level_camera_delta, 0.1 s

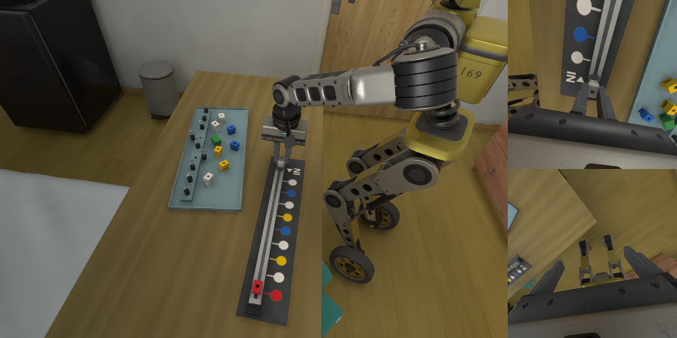R 287 341 1027, 0 100 0, 59 0 81, 110. L 83 589 592, 0 100 0, -98 0 20, 17. Base. Camera 641, 1 73 68, 100 -1 0

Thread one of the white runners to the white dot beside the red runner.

L500505500500500500483 B500500500
